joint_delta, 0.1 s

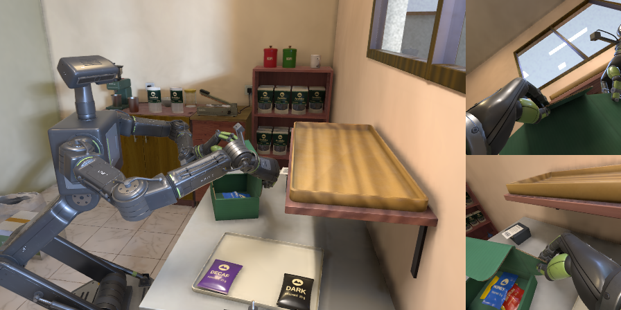R joints 80 52 -64 75 102 -56 29, 623 -230 189, -1 69 -73, 100 3 1, 0, tips 15 38 124, 21 52 125, 4 51 125, -12 48 121, -27 49 109. L joints 75 27 -95 109 -50 -68 112, 559 -38 228, 91 -40 -15, -14 5 -99, 0, tips 15 -40 125, 21 -53 125, 4 -54 126, -13 -54 123, -27 -52 110. Torso joints 290. Base. Camera 416 -1259 636, 10 94 -34, 99 -11 0

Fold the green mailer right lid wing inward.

R500499500498501499499500t501517493i499490496m500497498r500499499l500500500 L498499501497512502501500t501490496i500504498m500504498r501504498l500502499 B500500500
